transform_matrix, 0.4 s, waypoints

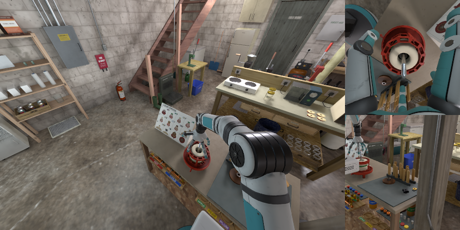R 500 431 241, 0 0 -100, 98 -20 -1, 157, tips 0 -86 147, 112 -36 129, 51 70 147, -51 70 147, -113 -37 129. Base. Camera 6 245 954, 57 49 -66, 65 -76 0
matrix: 0.198 0.980 -0.005 0.500 0.980 -0.198 0.002 0.431 0.001 -0.005 -1.000 0.241; gripper: 0.157; thumb: 0.000 -0.086 0.147; index: 0.112 -0.036 0.129; middle: 0.051 0.070 0.147; ring: -0.051 0.070 0.147; little: -0.113 -0.037 0.129
base: 0.000 0.000 0.000

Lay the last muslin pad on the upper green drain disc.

matrix: -0.265 0.964 -0.002 0.490 0.964 0.265 0.000 0.440 0.001 -0.002 -1.000 0.255; thumb: 0.000 -0.087 0.147; middle: 0.050 0.069 0.147; ring: -0.050 0.069 0.147; little: -0.112 -0.036 0.130
